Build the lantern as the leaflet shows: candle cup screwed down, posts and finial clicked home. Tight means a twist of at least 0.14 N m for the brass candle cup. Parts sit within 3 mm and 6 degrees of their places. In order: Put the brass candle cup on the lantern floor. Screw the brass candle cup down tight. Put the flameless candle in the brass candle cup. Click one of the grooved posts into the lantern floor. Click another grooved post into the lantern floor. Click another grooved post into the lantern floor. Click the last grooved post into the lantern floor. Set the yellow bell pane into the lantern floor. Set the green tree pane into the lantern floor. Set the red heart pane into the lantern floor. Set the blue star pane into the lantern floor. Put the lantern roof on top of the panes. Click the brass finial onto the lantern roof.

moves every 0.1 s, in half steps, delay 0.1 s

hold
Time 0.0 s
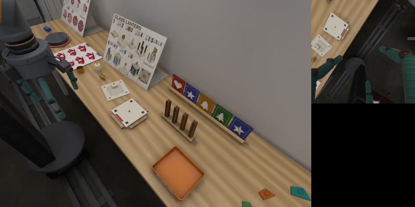C549 R424607346502600499549498413128e390498380

R500486500
R500462500
R500462500
hold
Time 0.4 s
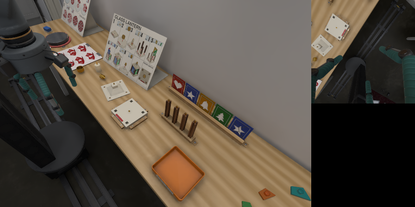C549 R425602346502600499549498413128e389497381

hold
hold
R500500500
B500499502
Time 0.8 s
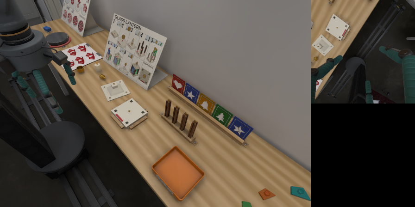C549 R425601346502600499549498413128e388496382

B500497508
B500493517
B500489525
B500486533
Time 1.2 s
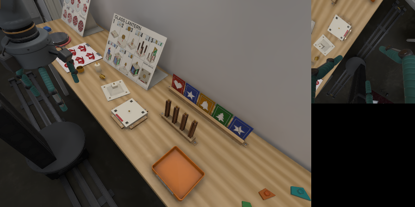C549 R428601349502600499552498415128e390496383

B499483541
B498480548
B497476554
B496473560
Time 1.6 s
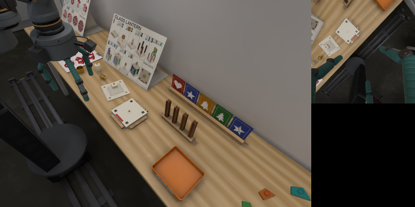C549 R440601359502600499563498422128e398496387

B495471566
B492469570
B489467573
B487465577
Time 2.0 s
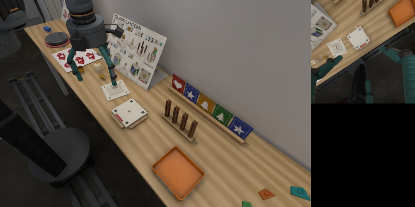C549 R457601375502600500578498437128e408496394

B485465580
B483465581
B480466581
B478468580
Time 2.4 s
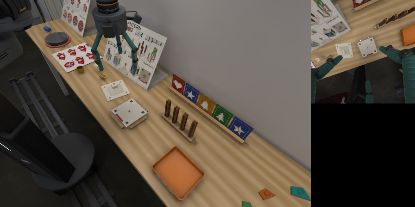C549 R469601394502600500591498458128e418496401

B477470578
B476473577
B475475574
B476478571
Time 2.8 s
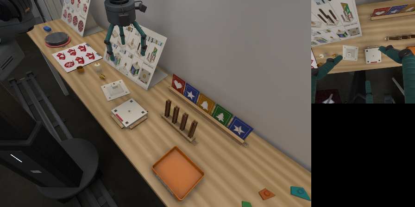C549 R473601413502600501598498481128e422496408

B477481566
B478485560
B480488554
B482490548
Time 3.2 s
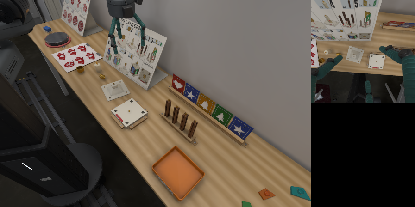C549 R471601427502600501600498501128e422496412

B485492541
B488493533
B490496525
B493498517
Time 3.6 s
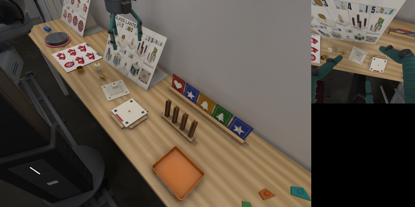C549 R467601434502600501599498512128e420496414

R498498499 B497498509
hold
hold
hold
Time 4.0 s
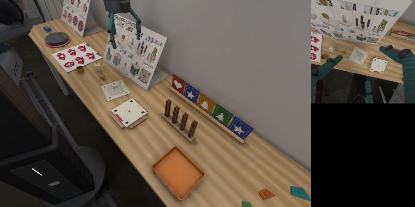C549 R466601436502600501599498515128e419496414

hold
hold
hold
hold
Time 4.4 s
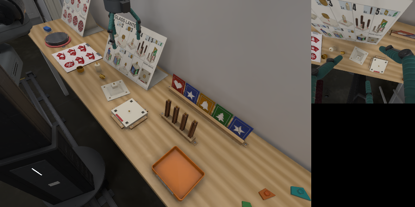C549 R466601436502600501599498515128e419496414

hold
hold
R500506500e500506500
R500518500e500518500
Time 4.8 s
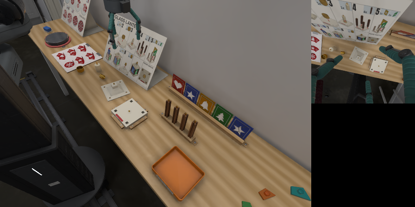C549 R466601436502600501599498515128e419496414

R500530500e500530500
R500540500e502538501
R500550500e504542501
R500550500e504544501
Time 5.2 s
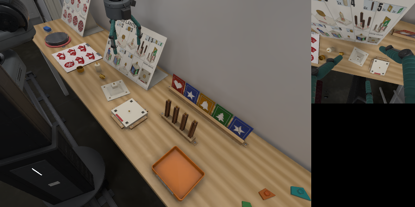C549 R466609436502600501599498515128e420502415

R500542500e500542500
R500540500e498542499
R500542500e500542500
R500542500e500542500
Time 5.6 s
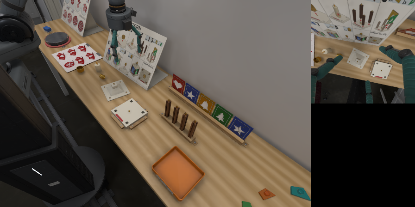C549 R466619436502600501599498515128e420512415

R500540500e498542499
R500542500e498542499
R500540500e500542500
R500544500e500542500
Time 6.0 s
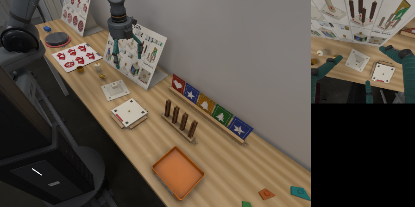C549 R466628436502600501599498515128e420521415

R500542500e500542500
R500540500e498540499
R500536500e498540499
R500530500e496538499
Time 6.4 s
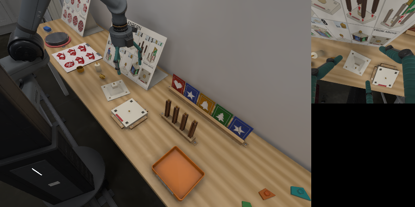C549 R466637436502600501599498515128e420530415

R500520500e496526499
Re498512499
hold
hold
